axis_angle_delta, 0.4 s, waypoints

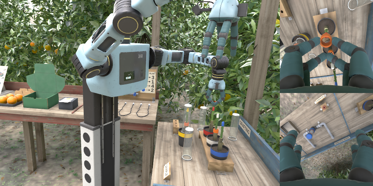R 557 -173 555, 0 0 -100, 0 100 0, 112, tips 19 -66 131, 19 66 131, -19 66 131, -19 -66 131. L 396 365 253, -3 8 -100, 95 31 -1, 18, tips 19 16 130, 19 -18 130, -19 -5 127, -19 6 127. Base. Camera 744 -790 592, -58 78 -25, 80 60 3

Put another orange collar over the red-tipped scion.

right position: 0.0 0.0 0.0
left position: 0.1 0.1 -4.5; gripper: 0.3; thumb: 0.0 -1.7 -0.7; index: 0.0 2.6 -1.2; middle: 0.0 1.3 -0.7; ring: 0.0 -1.3 -0.7
base: 0.0 0.0 0.0
